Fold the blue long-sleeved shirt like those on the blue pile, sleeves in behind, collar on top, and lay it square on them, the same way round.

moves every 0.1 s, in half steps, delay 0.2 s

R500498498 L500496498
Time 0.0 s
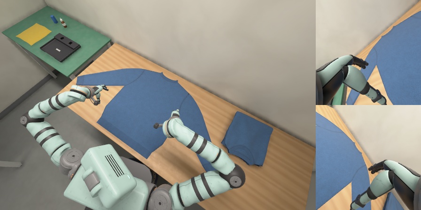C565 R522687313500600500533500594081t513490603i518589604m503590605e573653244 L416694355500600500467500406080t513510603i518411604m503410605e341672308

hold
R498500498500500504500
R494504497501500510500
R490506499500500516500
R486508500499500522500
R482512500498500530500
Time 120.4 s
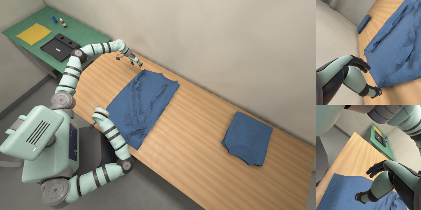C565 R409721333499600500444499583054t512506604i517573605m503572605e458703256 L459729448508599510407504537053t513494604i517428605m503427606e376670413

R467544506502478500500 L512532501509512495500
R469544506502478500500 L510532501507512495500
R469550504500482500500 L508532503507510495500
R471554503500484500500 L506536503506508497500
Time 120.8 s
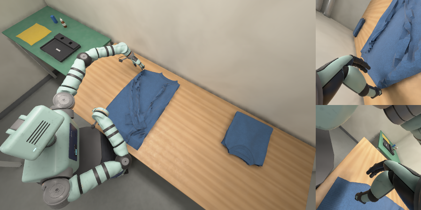C565 R401731336499600501430499571054t512506604i517573605m503572605e453711261 L463736449513598515412505547053t513494604i517428605m503427606e380678413

R475556503500484500500e471544505 L506538501504508497500
R480556502500486500500 L506540499504508497500
R486552498502488500500 L502540498504506498500e519546492
R494548497502492500500e491520495 L498538498e515546494
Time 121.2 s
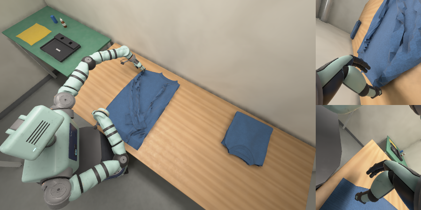C565 R395745338498600501420498560054t512506604i517573605m503572605e448720263 L465746451518597517416506554053t513494604i517428605m503427606e384686413

R496536498e500506496 L496532498502502500500
R500524498e502500498 L498524496
R500510498 L498510496
hold
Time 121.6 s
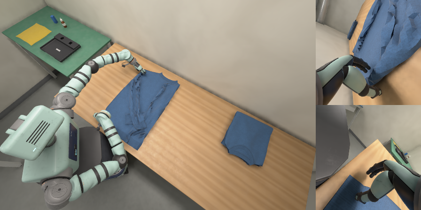C565 R393754338498600501417498556054t512506604i517573605m503572605e445725262 L465754451518597518418505557053t513494604i517428605m503427606e386694412

R498498498
hold
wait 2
L501494494
R500496496 L501494492
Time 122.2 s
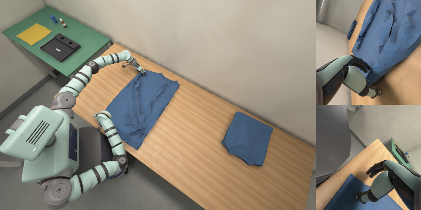C565 R394756338498600501417498556054t512506604i517573605m503572605e445725261 L465756451518597519418505557053t513494604i517428605m503427606e387695412

L499494492
hold
hold
R498504498 L498502498
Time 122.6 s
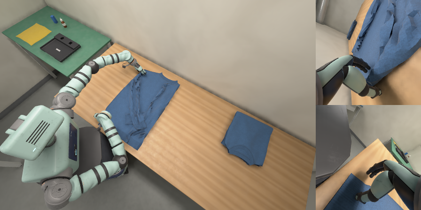C565 R394756337498600501417498556054t512506604i517573605m503572605e445725261 L466756450518597519418505557053t513494604i517428605m503427606e387694412

R498512498 L498508496
R498516498 L498512496e507524493
R498514498 L497510496
R498506498 L496504498
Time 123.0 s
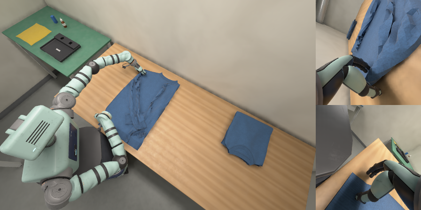C565 R394758337498600501417498556054t512506604i517573605m503572605e445725261 L466758450518597519418505557053t513494604i517428605m503427606e387695411

hold
L498498496
hold
Rt501501501
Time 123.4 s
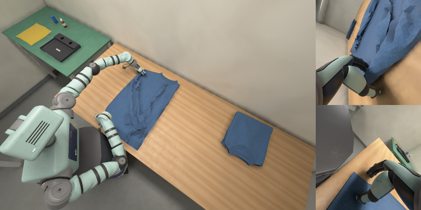C565 R394759337498600501417498556055t512506604i517573605m503572605e444726260 L465759450518597519418505557053t513494604i517428605m503427606e387698411

Rt501505501i500497500m500497501 Lt501497500i500503500m500503500
R502502496t501506500i500495500m500495500 L500498496t501494500i500505500m500505500
R504502497t501505500 L503498494i500505500m500505500
R504502497i500495500m500495500 L503498494i500505500m500505500
R503502494t500505500i500495500m500495500 L503498494t500495500i500505500m500505500e505514495
